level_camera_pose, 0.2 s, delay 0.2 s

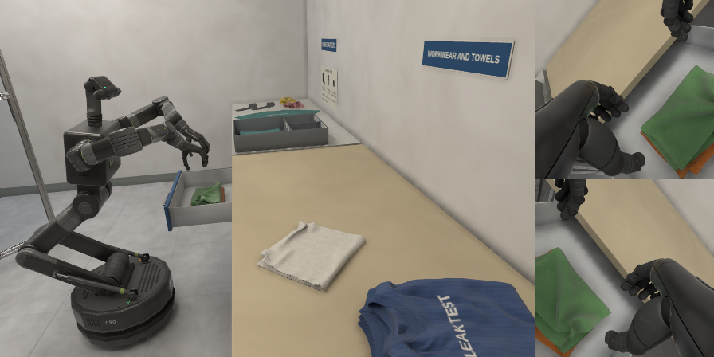R -378 555 1592, 5 100 2, 89 -5 45, 60, tips 15 10 124, 21 84 125, 4 84 125, -13 85 121, -27 87 109. L -400 555 1772, 5 100 -1, -97 5 23, 60, tips 15 -9 124, 21 -84 125, 4 -84 125, -13 -85 122, -28 -87 109. Base. Camera 1458, -2 37 93, 100 6 0
R406639648505600502589495545060t500500500i500500500m500500500r500500500l500500500 L400639693505600499403505523060t500500500i500500500m500500500r500500500l500500500 B500500500

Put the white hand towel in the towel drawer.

R406639648504600502589495545060 Li500499500l501500501 B501474508
